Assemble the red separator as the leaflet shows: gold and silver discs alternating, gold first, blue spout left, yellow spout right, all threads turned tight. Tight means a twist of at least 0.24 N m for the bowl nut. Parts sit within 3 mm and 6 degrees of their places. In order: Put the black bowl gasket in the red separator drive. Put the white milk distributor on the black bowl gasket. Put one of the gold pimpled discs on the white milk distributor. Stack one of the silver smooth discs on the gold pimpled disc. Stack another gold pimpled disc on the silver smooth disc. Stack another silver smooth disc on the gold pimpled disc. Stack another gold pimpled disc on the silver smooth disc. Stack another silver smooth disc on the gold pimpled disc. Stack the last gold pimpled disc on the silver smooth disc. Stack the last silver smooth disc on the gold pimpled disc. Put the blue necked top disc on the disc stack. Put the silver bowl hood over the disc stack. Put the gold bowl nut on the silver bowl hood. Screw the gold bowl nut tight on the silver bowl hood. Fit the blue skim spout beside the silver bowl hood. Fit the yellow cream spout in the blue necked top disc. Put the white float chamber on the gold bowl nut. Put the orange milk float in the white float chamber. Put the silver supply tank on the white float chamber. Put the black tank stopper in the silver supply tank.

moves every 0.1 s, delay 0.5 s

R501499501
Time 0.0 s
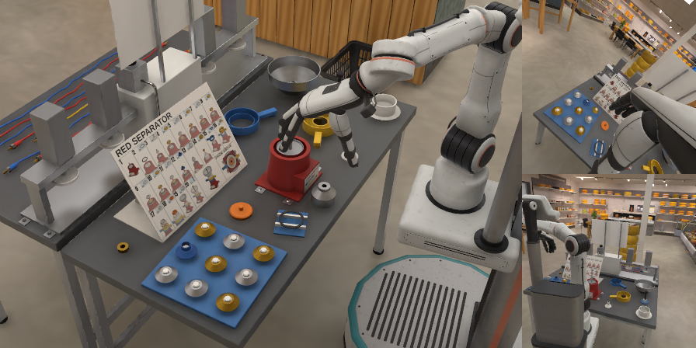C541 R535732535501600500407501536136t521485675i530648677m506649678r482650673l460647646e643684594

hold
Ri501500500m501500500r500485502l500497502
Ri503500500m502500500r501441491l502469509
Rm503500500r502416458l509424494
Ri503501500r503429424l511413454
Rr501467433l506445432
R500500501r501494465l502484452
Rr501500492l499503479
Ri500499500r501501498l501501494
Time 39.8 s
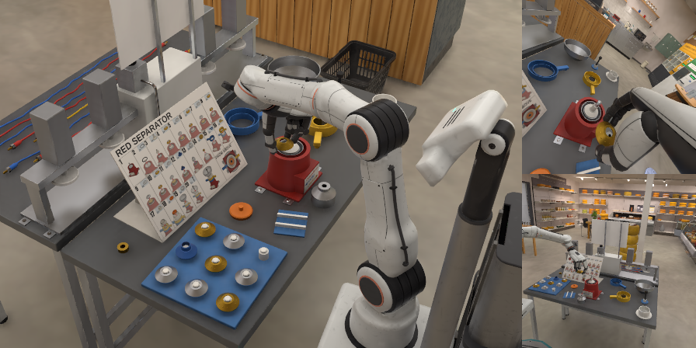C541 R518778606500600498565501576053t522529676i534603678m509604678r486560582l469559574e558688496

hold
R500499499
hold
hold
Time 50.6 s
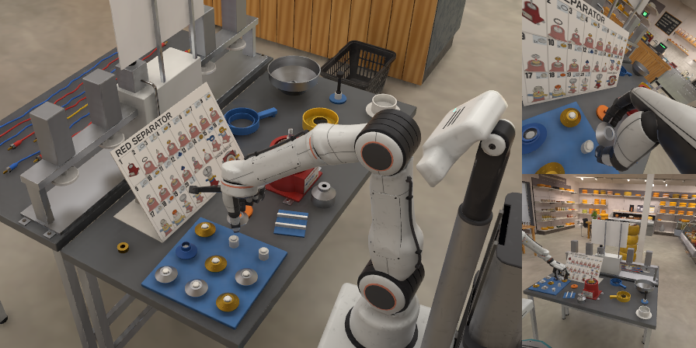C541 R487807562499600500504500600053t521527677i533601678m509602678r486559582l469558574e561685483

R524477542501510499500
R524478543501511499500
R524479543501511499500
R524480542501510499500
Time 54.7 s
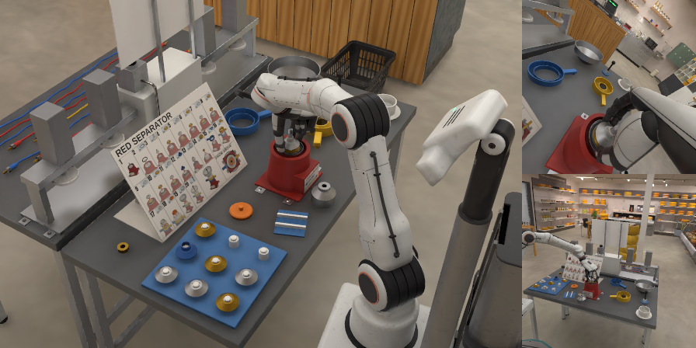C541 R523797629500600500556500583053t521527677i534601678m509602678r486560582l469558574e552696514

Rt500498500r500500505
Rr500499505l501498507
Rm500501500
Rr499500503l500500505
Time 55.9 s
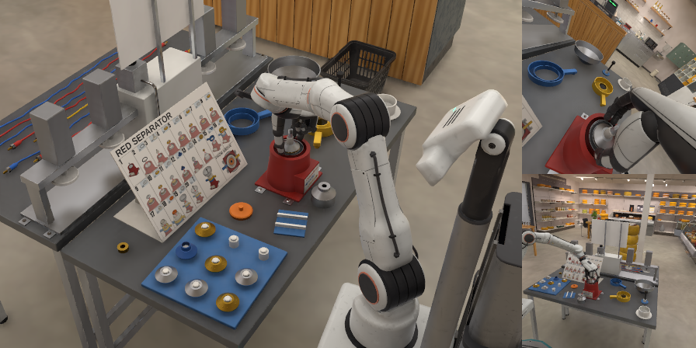C541 R523797629500600500556500583065t521523677i534609678m509610678r486558590l469556583e552695513

R467494466500490500500
R465507464500490500500
R466516465499490500500
R467520466499490500500
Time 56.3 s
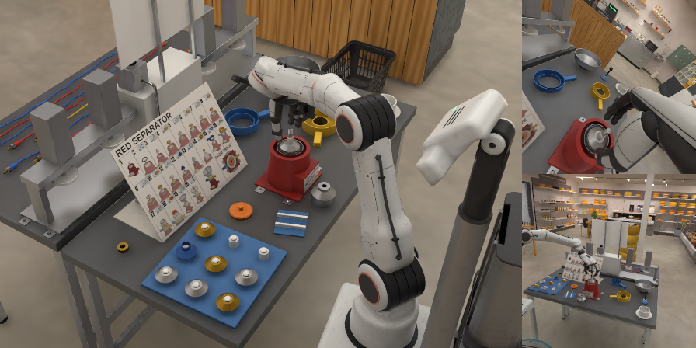C541 R520782626500600501554500584065t521523677i534609678m509610678r486558593l470556585e555692508

R468522467499490501500
R468523466499491501500
R469524467499491501500
R469525468499491501500
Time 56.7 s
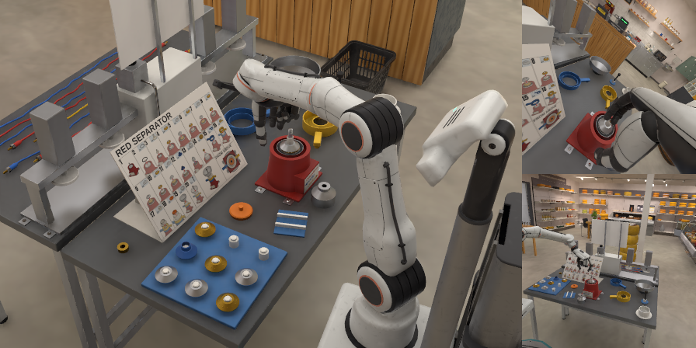C541 R506777612500600501542499591065t521523677i534609678m509610678r486557594l470556585e556689498

R469526468499491501500
R469526468499491501500
R470527469499491501500
R471528470500491501500
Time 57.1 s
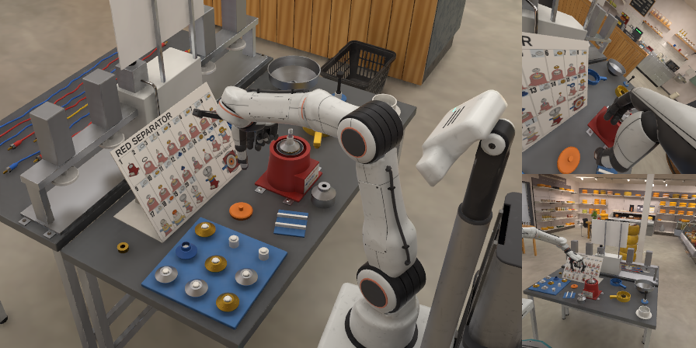C541 R492787597501600501528499596065t521523677i534609678m509610678r486557594l470556585e554688494

R472530470500491501500
R474531472499492501500
R480528478499494501500
R487522486499496501500
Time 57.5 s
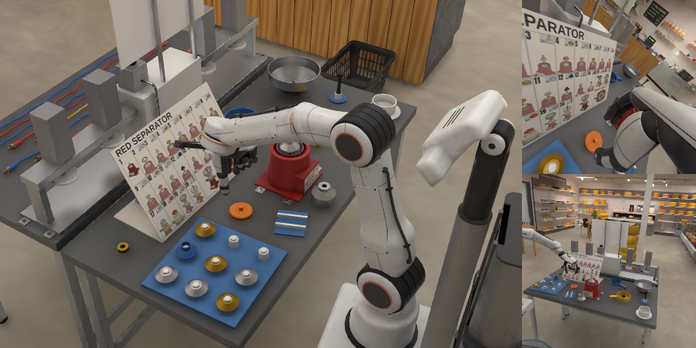C541 R478798583501600500515500599065t521523677i534609678m509610678r486557594l470556585e550689493

R494512493
R499503498
R501499500
hold
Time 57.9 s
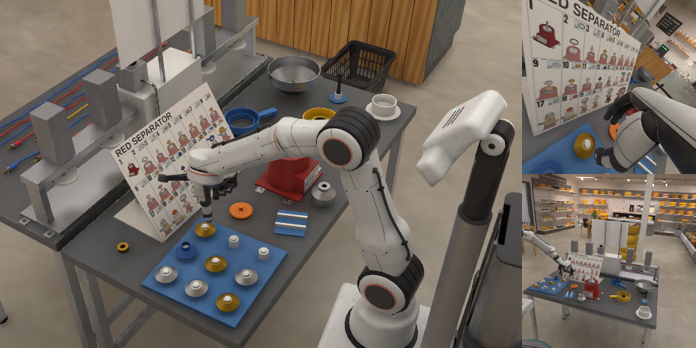C541 R466811570501600500502500600065t521523677i534609678m509610678r486557594l470556585e543691493

hold
hold
hold
hold
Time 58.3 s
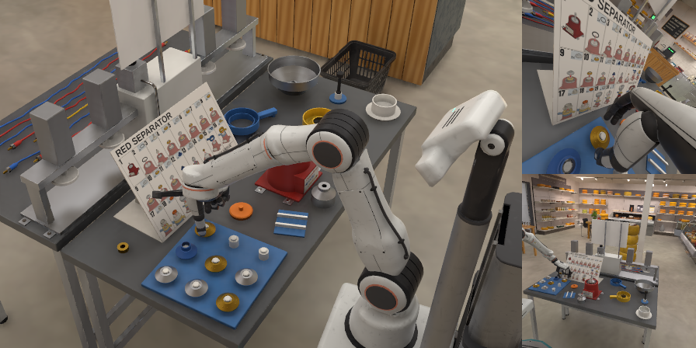C541 R462818566500600500498500600065t521523677i534609678m509610678r486557594l470556585e539693493

hold
hold
R501499501
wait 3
R502512500
R503523501
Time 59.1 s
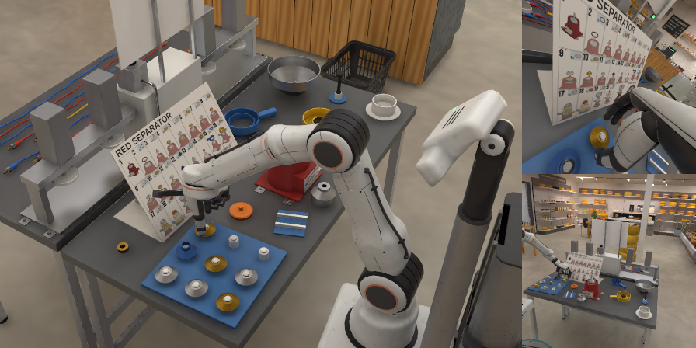C541 R462818566500600500499500600065t521523677i534609678m509610678r486557594l470556585e540693493

R502524501
R501515500
R501507499
hold
hold
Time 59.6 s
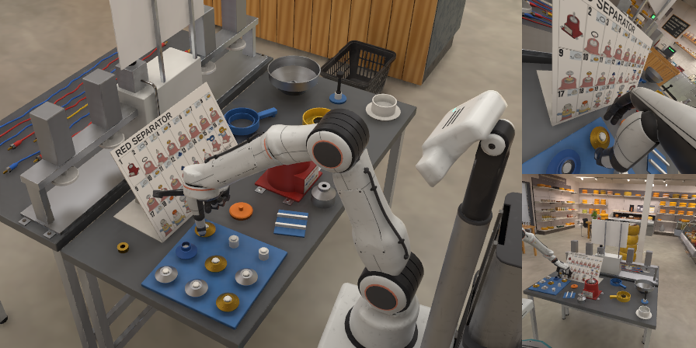C541 R462819567500600500499500600065t521523677i534609678m509610678r486557594l470556585e539693494

hold
R501499500t500505500i500495500m500494500
hold
Rt500505500i500495500m500494500
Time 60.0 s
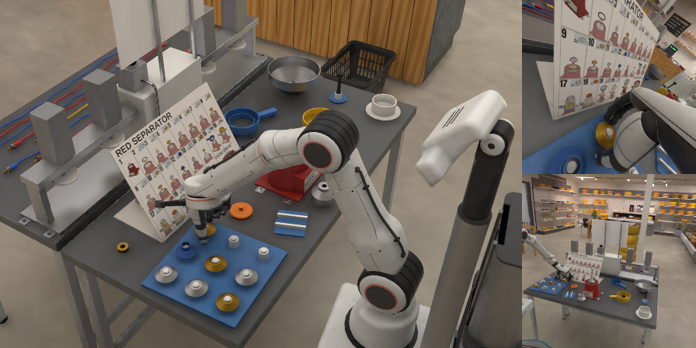C541 R462827567500600499499501600065t521523677i534609678m509610678r486557594l470556585e535695496

Rt500504500i500495500m500494500
Rt500499500i500495500m500499500
Rt500501500i500499500m500499500
Rt500506499i500499500m500498499r500500499l500500499
Rt501509499m500496499r500500496l501500496
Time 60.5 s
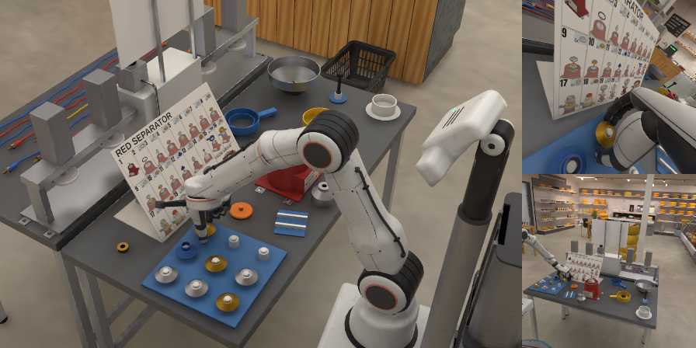C541 R462827567500600500499500600057t521527677i534605678m509606678r486557594l470556585e535695496

Ri499498499
Ri499496499m500495499r500500496l501501496
Rt500507499r500500496l501501496
Rr500501496
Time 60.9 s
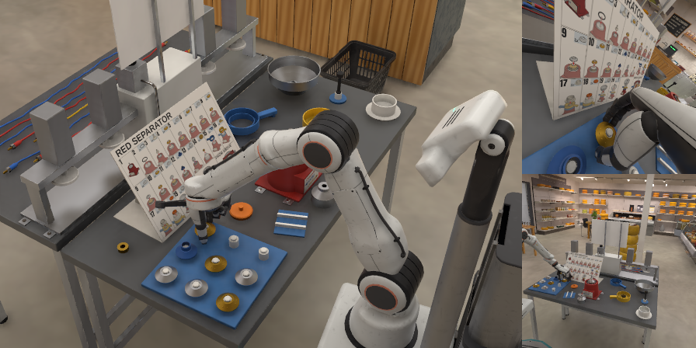C541 R462827567500600500499500600055t521526677i534602678m509603679r486557594l470556585e535695496

Rr500501496l500501497
R501492500r500501496l500501497
R502479501
R506465505501501500500r500502498l500501497
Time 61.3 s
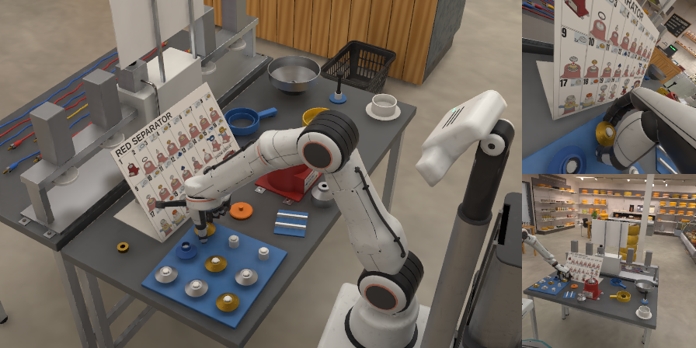C541 R462827567500600500499500600053t522528677i533602678m509603678r486557589l470556581e535695496

R512456510500503500500
R518455517499505500500
R524459524500507500500r499501499
R528464529500508499500
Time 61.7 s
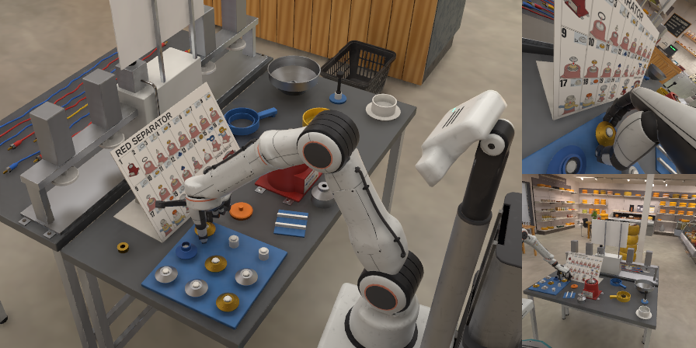C541 R462826567500600499499501600053t522528677i533602678m509603678r486558584l470558577e536695496

R532467532500509499500
R533472533500510500500
R535474533500510500500
R535476534500510499500
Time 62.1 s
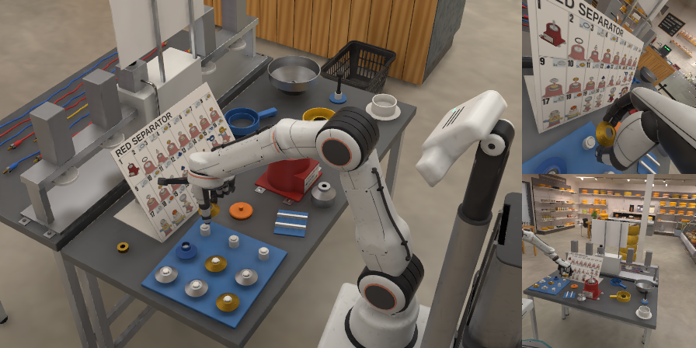C541 R467809571500600500503500600053t522528677i533602678m509603678r486559582l469559574e545690492

R536476535501510499500
R536477535501510499500
R536478535501511499500
R536480536501511499500
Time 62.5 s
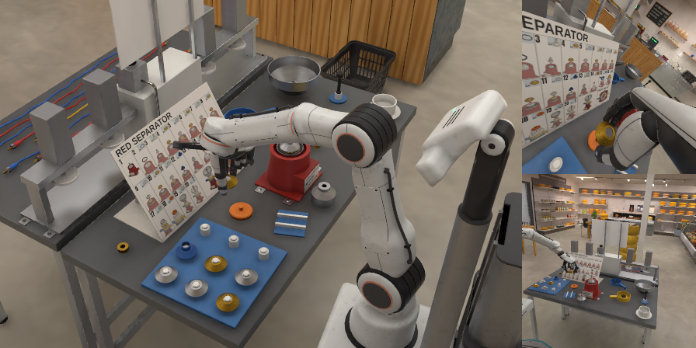C541 R480795585499600500516500599053t522528677i533602678m509603678r486560582l469559574e552688492

R537482536501510499500
R537487536500511499500
R538494537501511499500
R534503534501510499500
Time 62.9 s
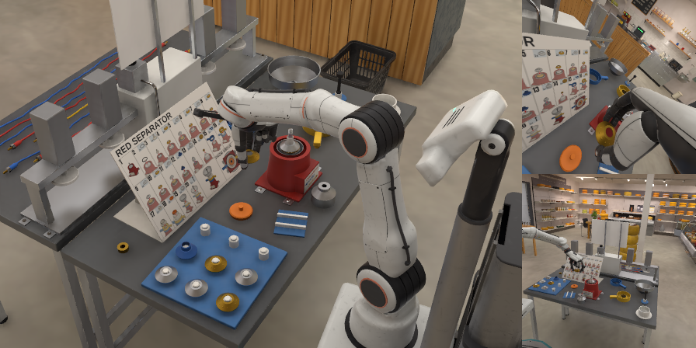C541 R495785600499600499530501595053t522528677i533602678m509603678r486560582l469559574e555688495

R527508526501508499500
R517508517501505499500
R507504506
R501501500
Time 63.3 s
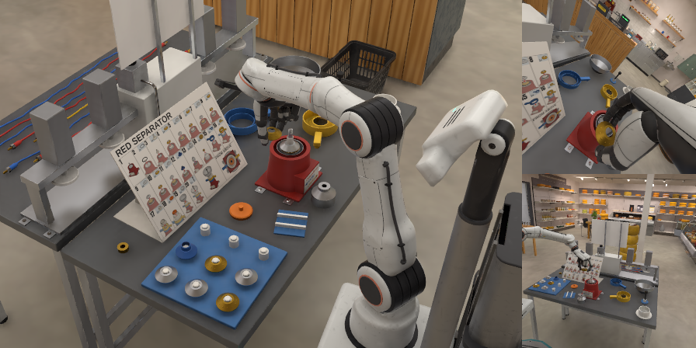C541 R511777616499600499546501589053t522528677i533602678m509603678r486560582l469559574e556690501

hold
hold
R500499499501500500500
hold
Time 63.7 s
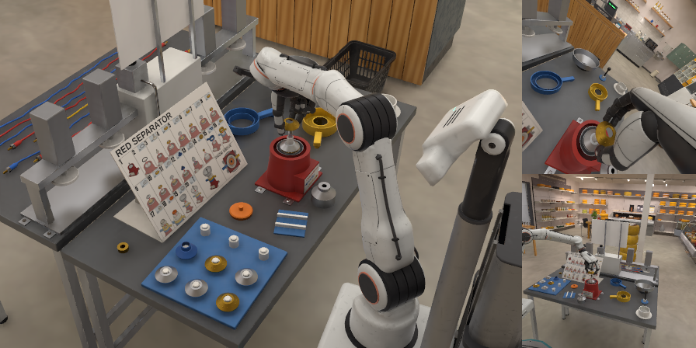C541 R523779628500600499556501583053t522528677i533602678m509603678r486560582l469559574e555693509

hold
hold
hold
hold
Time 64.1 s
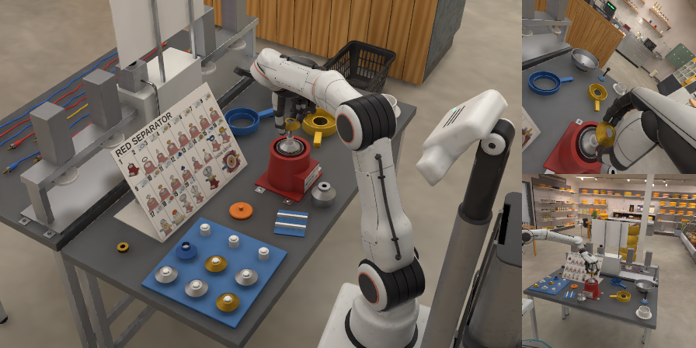C541 R523780628500600499556500583053t522528677i533602678m509603678r486560582l469559574e555693509

R500499498
hold
Rt499507499i500497500
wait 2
R501510500
R501521500
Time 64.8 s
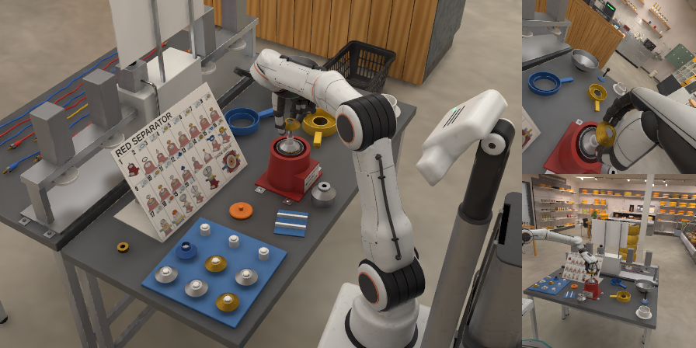C541 R523780628500600500556500583053t522528677i533602678m509603678r486560582l469559574e555693509

R501527500
R501524499
R501522499
R500519499
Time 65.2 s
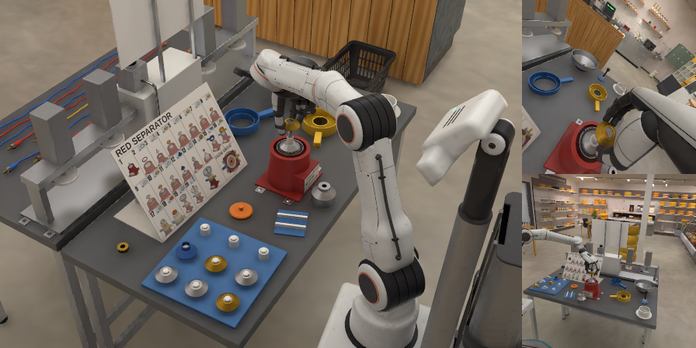C541 R523780628500600500556500583053t521528677i534602678m509603678r486560582l469559574e555693509

R500513499
R500508498
R500504499
hold
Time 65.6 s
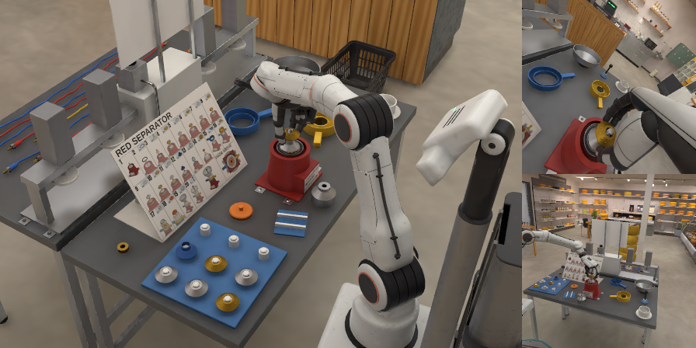C541 R523790629500600500556500583053t521528677i534602678m509603678r486560582l469559574e553694512

hold
hold
Rt501504500i500499500m500498500
Rt499500500i500499500m500499500
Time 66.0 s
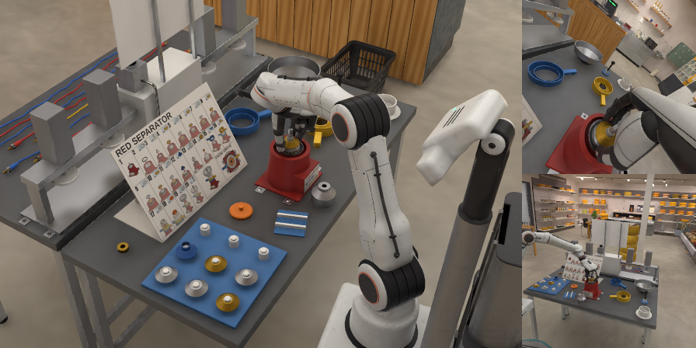C541 R523797628500600500556500583053t521528677i534602678m509603678r486560582l469559574e553695513

Rt500499500i500501500m500501500
Rt500498500i500502500m500502500
Rt500498500i500503500m500503500
Rt500497500i500503500m500503500
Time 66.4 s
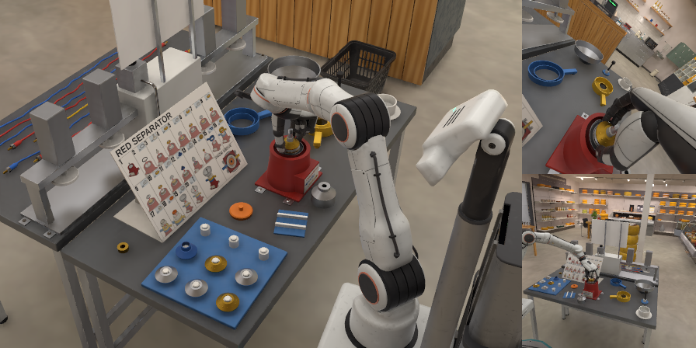C541 R523797629500600500556500583053t520528677i534602678m509603679r486560582l469559574e552695513

Rt501496500i500506500m500505500r500498503l500499502
Rt501498500m500504499r501496505l500499505
Rr500498509l500498504
Rm500500499l502497505
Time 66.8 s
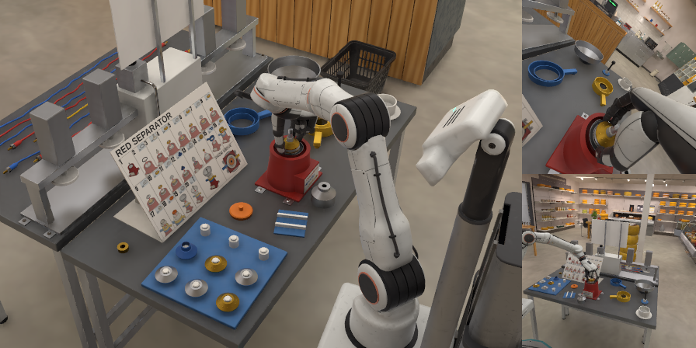C541 R523797629500600500556500583057t520526677i534604679m509605679r486560582l469559574e552695513

Rr500501505l501498505
Rr500500503l501498504
R501490498r500500502l500500503
R501475498r500500502l500500502
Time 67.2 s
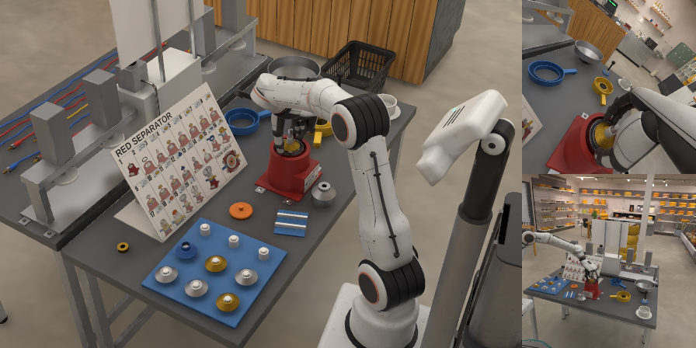C541 R523797629500600500556500583065t521523677i534610679m509610678r486557586l469557577e552695513

R499461493500501500500l500501502
R496455484500502500500
R491461472500503500500
R488473459499504500500
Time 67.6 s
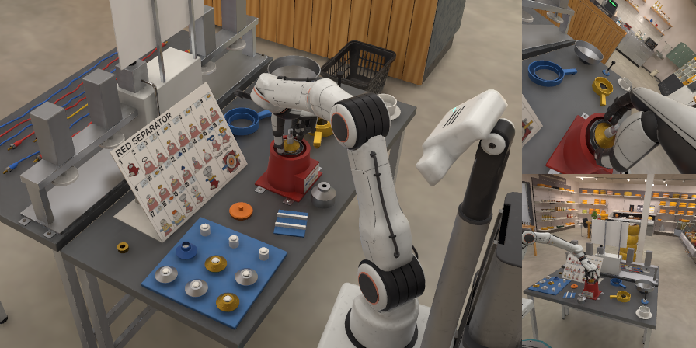C541 R523797628500600500556500583065t521523677i534610679m509610678r486557593l470555582e552695513

R486490451499505500500
R485503449499505500500
R485512448499505499500
R486516450499505499500
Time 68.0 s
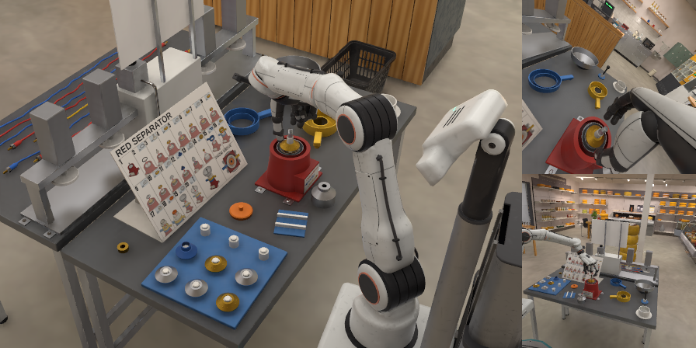C541 R522781624500600501558499582065t521523677i534610679m509610678r486557594l469555585e555692508

R486518449499506500500
R486520450499506500500
R486520450498505500500
R486521451498505500500
